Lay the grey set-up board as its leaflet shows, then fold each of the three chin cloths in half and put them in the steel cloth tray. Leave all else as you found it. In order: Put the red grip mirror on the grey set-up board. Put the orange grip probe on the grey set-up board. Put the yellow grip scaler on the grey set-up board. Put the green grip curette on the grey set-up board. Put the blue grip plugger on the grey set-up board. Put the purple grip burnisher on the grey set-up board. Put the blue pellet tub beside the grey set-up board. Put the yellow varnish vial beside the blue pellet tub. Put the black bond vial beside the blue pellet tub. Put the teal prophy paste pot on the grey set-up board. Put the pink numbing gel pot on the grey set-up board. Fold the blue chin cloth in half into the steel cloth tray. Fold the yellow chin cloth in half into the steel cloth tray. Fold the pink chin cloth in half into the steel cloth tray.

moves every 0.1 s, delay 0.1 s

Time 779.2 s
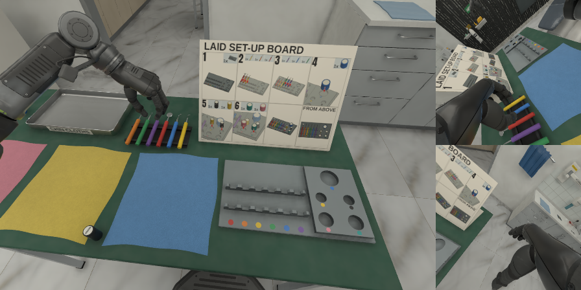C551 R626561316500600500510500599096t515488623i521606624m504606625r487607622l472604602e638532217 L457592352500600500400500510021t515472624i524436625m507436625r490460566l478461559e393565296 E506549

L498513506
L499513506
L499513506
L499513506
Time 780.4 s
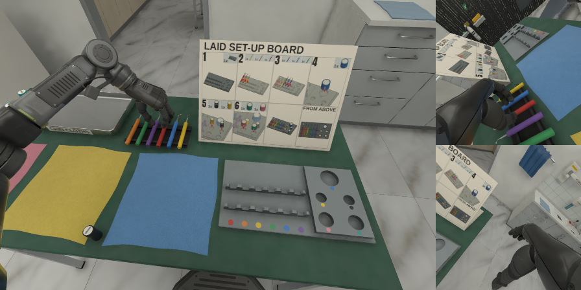C551 R626561316500600500510500599096t515488623i521606624m504606625r487607622l472604602e638532217 L457609360500600500401500511022t515472624i524435625m507435625r490460566l478461559e398570299 E506549

hold
hold
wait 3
L498499499
hold
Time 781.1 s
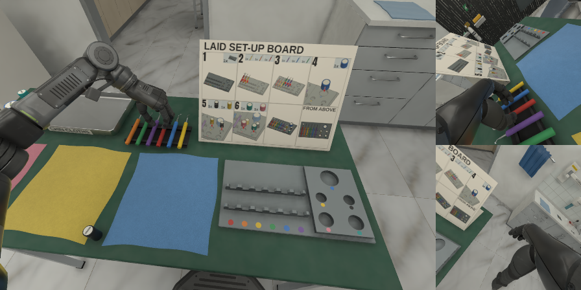C551 R626561316500600500510500599096t515488623i521606624m504606625r487607622l472604602e638532217 L457610360500600500401500511022t515472624i524435625m507435625r490460566l478461559e398571299 E506549

hold
hold
L499501500t500498500i500502500m500502500
L499503500t500494499r500500499
L500508499t500498500i500501500r500499500
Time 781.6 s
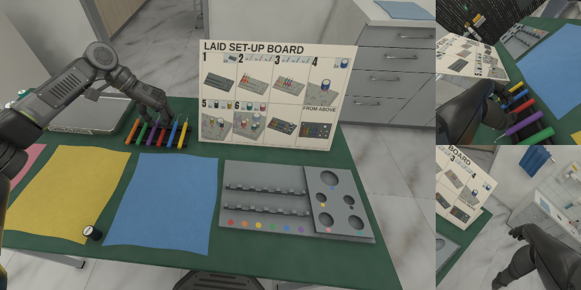C551 R626561316500600500510500599096t515488623i521606624m504606625r487607622l472604602e638532217 L456611360500600500401500511019t515470624i524436625m507436625r490460566l478461559e398571299 E506549

L500512499t500495499i499502500m499502500
L500515499501501500500t501489497i499506499m499506498r500500497l501499498
L500515500t500502500i500500501m500500501r500501500l501500500
L500514500i501498501m500498501l500500501
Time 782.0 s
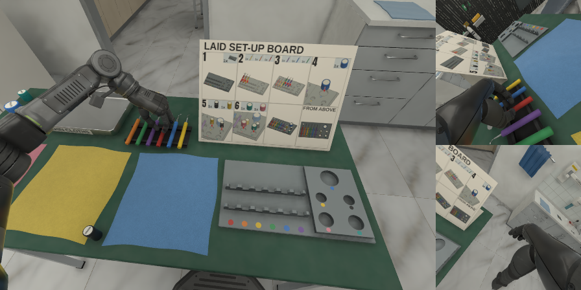C551 R626561316500600500510500599096t515488623i521606624m504606625r487607622l472604602e638532217 L456616360500600500401500512006t516462622i523441625m506440624r490460564l479461558e398573298 E506549

L500512499t499507502r500500502
L499507499m500499500
L499504500
hold
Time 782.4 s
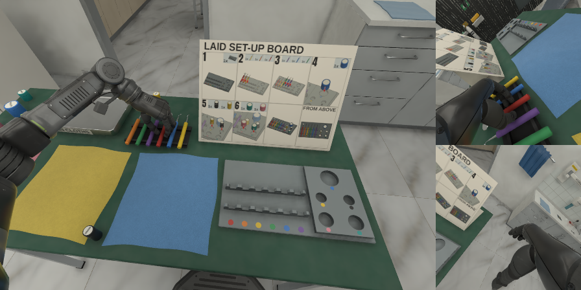C551 R626561316500600500510500599096t515488623i521606624m504606625r487607622l472604602e638532217 L457620360501600501401500512017t515469624i524437626m506437625r490460566l478461560e399575298 E506549

hold
hold
Lt500497500i500504500m500502501
Lt500494500i500506499m500504500
Li500507500m500505500
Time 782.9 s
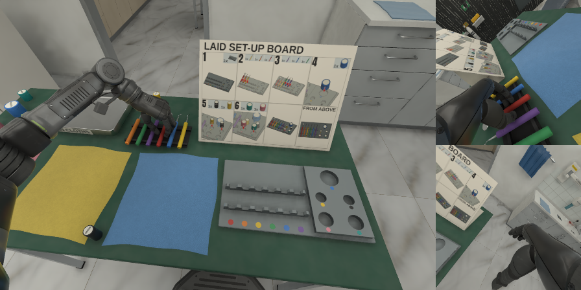C551 R626561316500600500510500599096t515488623i521606624m504606625r487607622l472604602e638532217 L457620360501600501401501512015t515469624i524438626m506438625r490460566l478461560e399575298 E506549

Lt500495500i500506500m500505500
Lt500496499i499502499m500501500
Lt501492497i498503498m500502498r500500498l501500498
Lr500500497l501500497
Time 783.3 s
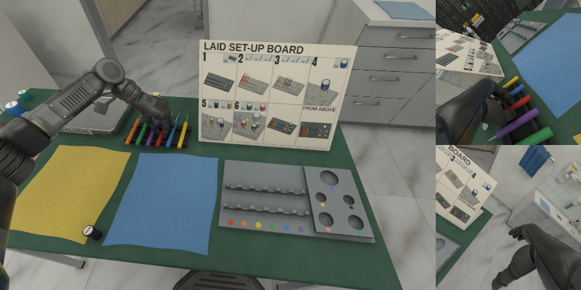C551 R626561316500600500510500599096t515488623i521606624m504606625r487607622l472604602e638532217 L457620360501600501401501512008t515466625i525443626m506443626r490460566l478461560e399575298 E506549

Lr500500497
Lr500500498l500499498
hold
Lr500499498
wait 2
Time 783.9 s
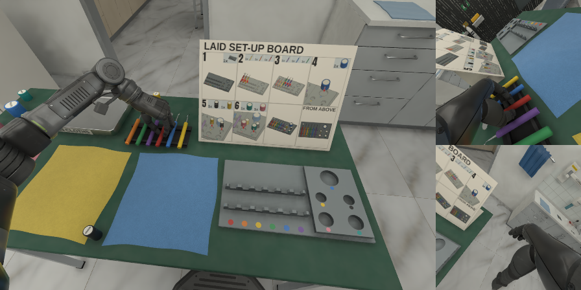C551 R626561316500600500510500599096t515488623i521606624m504606625r487607622l472604602e638532217 L457620360501600501401501512008t515465624i523442626m506442624r490459562l479460556e399575298 E506549

L499496499
L499488498
L500477495
L502471488i500502499l500500499
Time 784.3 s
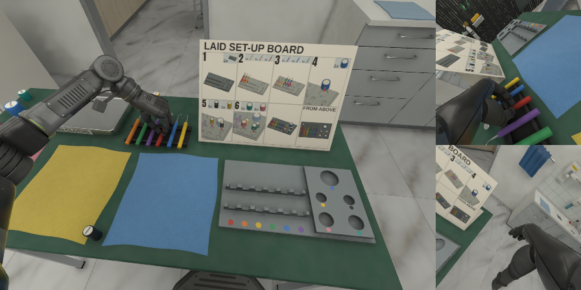C551 R626561316500600500510500599096t515488623i521606624m504606625r487607622l472604602e638532217 L457617360500600500401500512000t516459623i523445625m506444624r490459561l479460556e399574298 E506549

L506476475t500498499i500502499m500501500e484490490
L509487463t499505502i501499501m500499502r500501505l500501504
L512494456t499502502i501501501m500502501
L513497453i501502501m500503501
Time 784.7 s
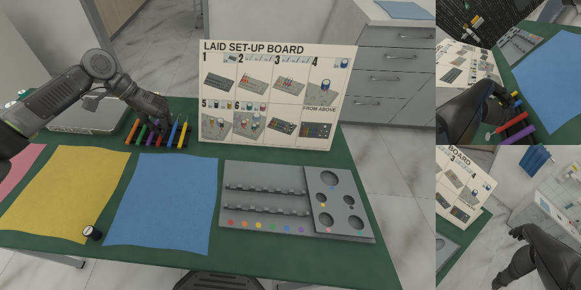C551 R626561316500600500510500599096t515488623i521606624m504606625r487607622l472604602e638532217 L460609348500600501401500512001t515460623i523445625m506444625r490460564l478461558e393571294 E506549

L512497453t500497501i500504500m500505500
L513497454t500496500m500504500
L511497466t500495498i499503499m500503499r500500499l500500499
L506499485t501488495i498507498m499506497r500500497l501500497
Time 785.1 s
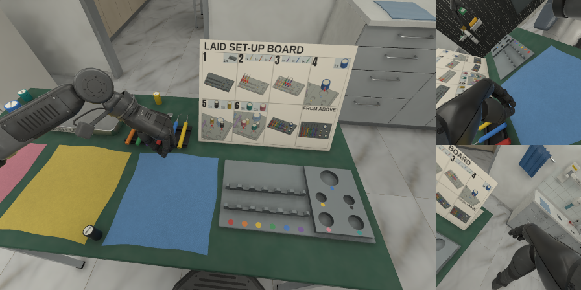C551 R626561316500600500510500599096t515488623i521606624m504606625r487607622l472604602e638532217 L465608329500600501401500512000t515459625i524448625m506448625r490460566l478461560e385571286 E506549

L501500497499500500500t501493497i499504498m500503498
Lt500497499i500502499m500501499r500500497l501499497
Lr500500497l500500498
Li499502500r500499498l500499498
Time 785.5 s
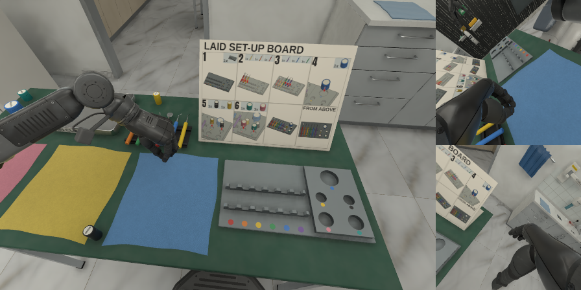C551 R626561316500600500510500599096t515488623i521606624m504606625r487607622l472604602e638532217 L466608327500600500401500511000t515458624i524449625m506449625r490460562l479460556e384571285 E506549

Lt500497499i499501500
Lt500507502i501489503m499506495
Lt500522504i499470504m498513479r500500501
Lt498541502i494455500m499511463r500500502l500500502
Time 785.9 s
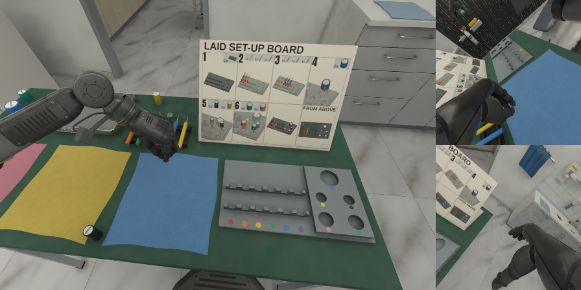C551 R626561316500600500510500599096t515488623i521606624m504606625r487607622l472604602e638532217 L466608327500600500401500511000t515462625i524442628m506452621r491459561l479460555e384571285 E506549

Lt500542498i491460495m500502461
Lt501531496r499500502
Lt501517496i496489496m501497491r499500502l500500502
Lm501498497r500500502
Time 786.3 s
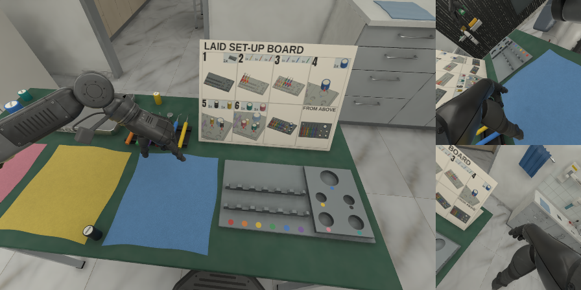C551 R626561316500600500510500599096t515488623i521606624m504606625r487607622l472604602e638532217 L466608327500600500401500511064t515508624i516400626m505459578r490460563l479460557e384571285 E506549

Lm501498497r500500502
Lt500496501i500503500l500501502
L499499502t500489501i500509500
L498499506t500485501i500509500
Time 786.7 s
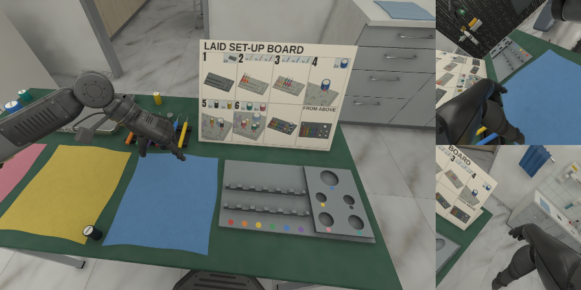C551 R626561316500600500510500599096t515488623i521606624m504606625r487607622l472604602e638532217 L466608327500600500401500512065t515510624i515403626m506456575r490460566l478460559e384571285 E506549

L496499511t500487500i500506499
L495500514t500488500i500508499l501500500
L495500516t500487500i500510500
L495499517t500487500i500511500
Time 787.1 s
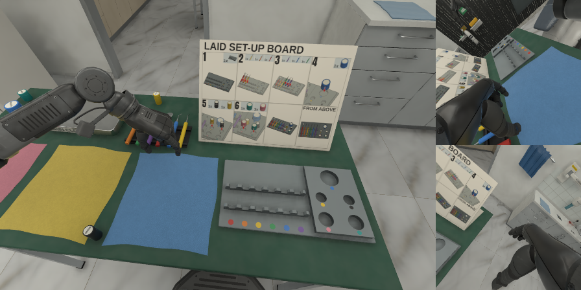C551 R626561316500600500510500599096t515488623i521606624m504606625r487607622l472604602e638532217 L465608332500600500401500511042t515492624i515414625m506456575r490460566l479461560e385571286 E506549

L494499517t500489500i500512500
L494499516t500491500i500512500
L495499516t500492500i500513500
L495499516t500491500i500506500
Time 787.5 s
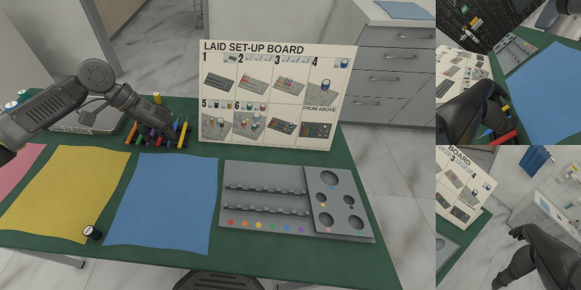C551 R626561316500600500510500599096t515488623i521606624m504606625r487607622l472604602e638532217 L463608339500600500401500512020t515478624i515429626m506456574r490460566l479461560e388571289 E506549

L495499516t500497500i500505500
L495499516t500496500
L494499516t500498499i500504499
L495499516t500492498i501509497m500500498r500500499l500500499
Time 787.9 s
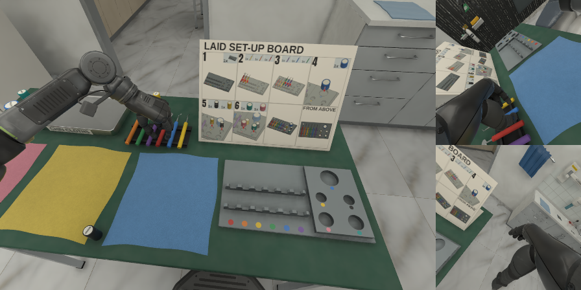C551 R626561316500600500510500599096t515488623i521606624m504606625r487607622l472604602e638532217 L461608346500600500401500512011t515472624i515436626m506456574r490460566l479461560e391572292 E506549

L494499516t500501500i500501500m499500500r500500501l500501500
L495499516t500497500i500503500m500500499r500500499l500500499
L495499516t501493498i501507498m500500497r500500497l500500498
L495500515t500501501i500497501m500500501r500500501l500500501
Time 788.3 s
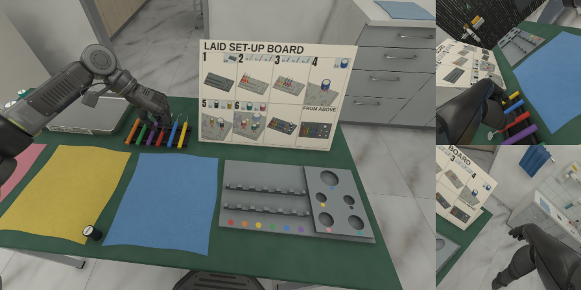C551 R626561316500600500510500599096t515488623i521606624m504606625r487607622l472604602e638532217 L459608353500600500401500511004t515468624i516441625m506456573r490460565l479461559e394572295 E506549

L495501515i499494501m500500502r500500502l500500501
L495502513
L496504511
L496506510
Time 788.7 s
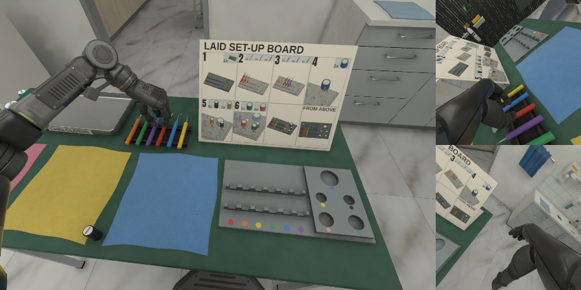C551 R626561316500600500510500599096t515488623i521606624m504606625r487607622l472604602e638532217 L457609359500600500401500512008t515470625i515438625m506456574r490460566l478461559e398571298 E506549

L496507509
L497508507
L498509503
L499509500
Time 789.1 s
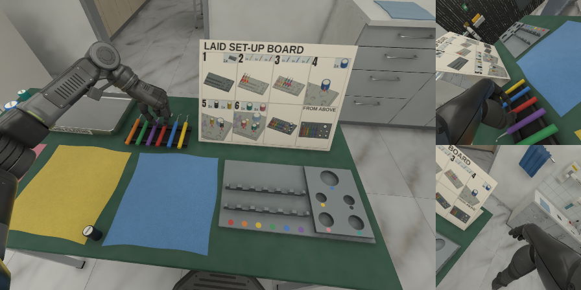C551 R626561316500600500510500599096t515488623i521606624m504606625r487607622l472604602e638532217 L456612362500600500401500512008t515470625i515438625m506456574r490460566l478461559e400572300 E506549

L499507499
L500504500
Le499497500
hold
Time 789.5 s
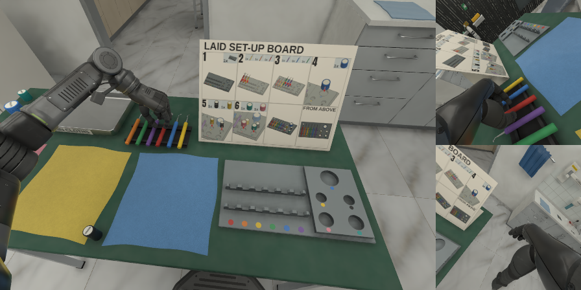C551 R626561316500600500510500599096t515488623i521606624m504606625r487607622l472604602e638532217 L456615362500600500401500511008t515470625i515438625m506456574r490460566l478461559e401573300 E506549

L499498499
L499499499
L499500499
L499502499
L499505499
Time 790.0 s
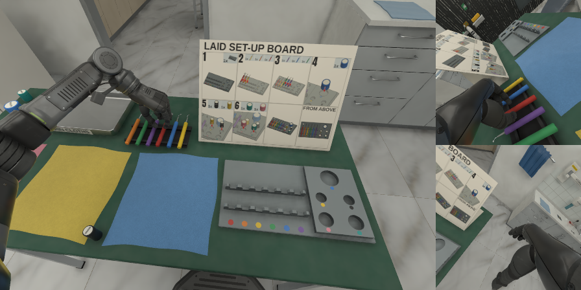C551 R626561316500600500510500599096t515488623i521606624m504606625r487607622l472604602e638532217 L456615362500600500401500512008t515470625i515438625m506456574r490460566l478461559e400573300 E506549

L500508499500499500500
L500511499
L500511499
L500509499
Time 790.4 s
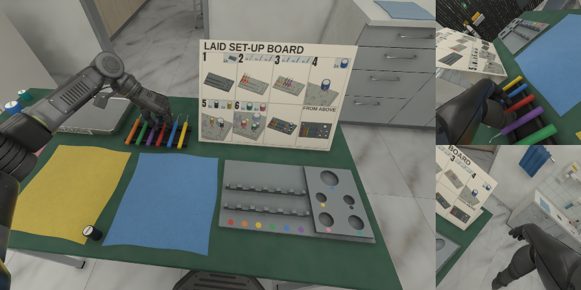C551 R626561316500600500510500599096t515488623i521606624m504606625r487607622l472604602e638532217 L457618362500600500401500511008t515470625i515437625m506456574r490460566l478461559e400574299 E506549

L500505500
L500503500
hold
hold
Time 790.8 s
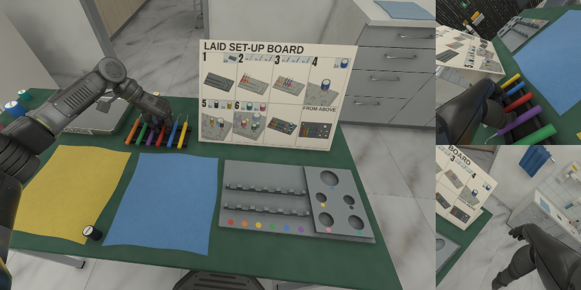C551 R626561316500600500510500599096t515488623i521606624m504606625r487607622l472604602e638532217 L457621362500600500401500511008t515470625i515438625m506456574r490460566l478461559e401575299 E506549

L499499499
hold
Lt500494500i500503501
Lt500493500
Lt500493500i501505500
Lt500494499i501508499
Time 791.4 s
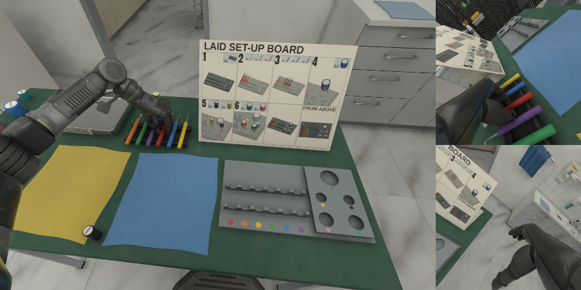C551 R626561316500600500510500599096t515488623i521606624m504606625r487607622l472604602e638532217 L457621362500600500401500511002t515465625i515439626m506456574r490460566l478461559e401575299 E506549

Lt500496498i501506498
Lt501492497i501509497m500500498r500500498l501500499
Lt502487496i502512496m500500497r500500497l501500497
Lm500500497r500500497
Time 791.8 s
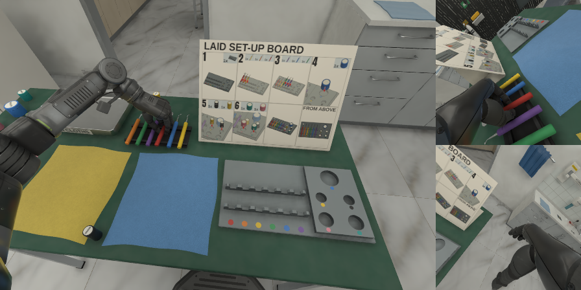C551 R626561316500600500510500599096t515488623i521606624m504606625r487607622l472604602e638532217 L457621362500600500401500511000t515461624i516446625m506456573r490460565l479461559e401575299 E506549

Li501507497m500500497r500500497l501500497
Lt500493497i501507497m500500497r500500497
Lm500500497r500500497l501499498
Lm500500497r500500497l500500498
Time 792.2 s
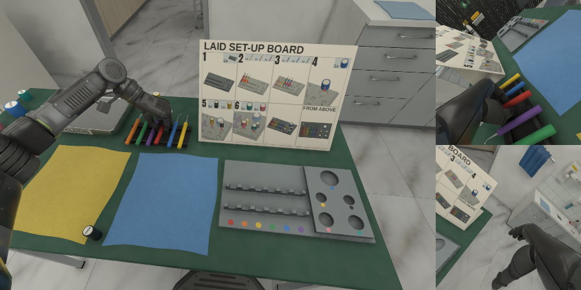C551 R626561316500600500510500599096t515488623i521606624m504606625r487607622l472604602e638532217 L457621362500600500401500511000t516458623i517448624m506456569r490460561l479461555e401575299 E506549

Lm500500497l500500498
Lm500500497r500499497l500500498
L499497499m500500497l500499498
L499495499m500500497
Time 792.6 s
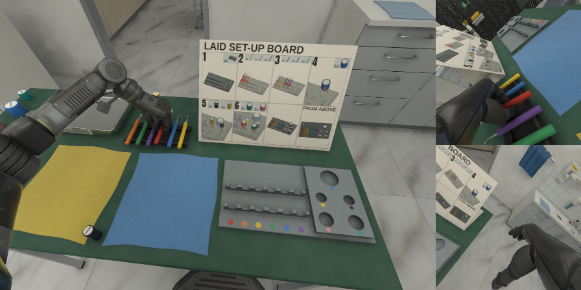C551 R626561316500600500510500599096t515488623i521606624m504606625r487607622l472604602e638532217 L457621362500600500401500511000t515458623i517448624m506456565r490459558l479460552e401575299 E506549

L499492500m500499498r499499499l500499499
L500491500l500499499
L500489500r500499499
L499489499r500498499
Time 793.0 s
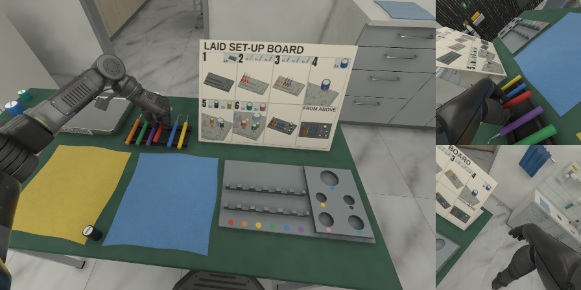C551 R626561316500600500510500599096t515488623i521606624m504606625r487607622l472604602e638532217 L457618362500600500401500511000t515458623i517448624m506455563r490458557l478459551e400574299 E506549

L499490498
L499491497
L500492496
L500494494
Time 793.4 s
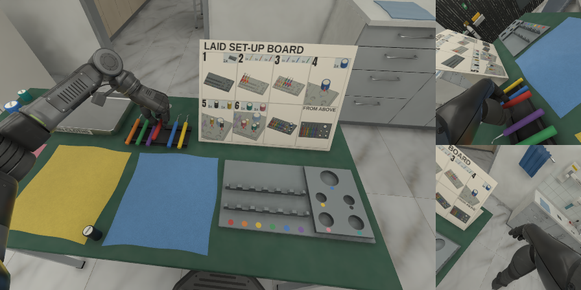C551 R626561316500600500510500599096t515488623i521606624m504606625r487607622l472604602e638532217 L457615361500600500401500511000t515458623i517448624m506455563r490457556l478459551e400573299 E506549

L500495492
L500496491
L501497492
L501499493
